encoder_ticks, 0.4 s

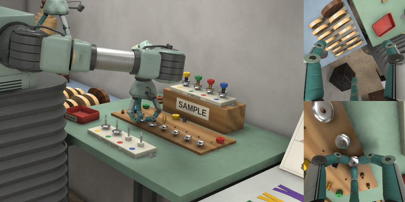R joints 82 32 -92 99 -130 103 91, 498 -137 16, 0 0 -100, -57 82 0, 24, tips 0 -21 131, 17 10 132, -16 9 132. L joints 121 51 -95 120 -104 119 -60, 382 232 260, 0 0 -100, 0 -100 0, 142, tips 0 82 147, 71 -41 147, -71 -41 147. Torso joints 300. Base. Camera -494 -1268 559, 64 70 -30, 75 -66 4
2985,2409,1005,3180,572,3220,3085,24,0,-21,131,17,10,132,-16,9,132,3423,2625,970,3418,865,3405,1366,142,0,82,147,71,-41,147,-71,-41,147,300,0,0,2048

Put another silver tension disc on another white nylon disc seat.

3009,2413,1009,3190,585,3240,3080,8,0,-18,131,12,7,130,-12,6,130,3423,2625,970,3418,865,3405,1366,142,0,82,147,71,-41,147,-71,-41,147,300,0,0,2048
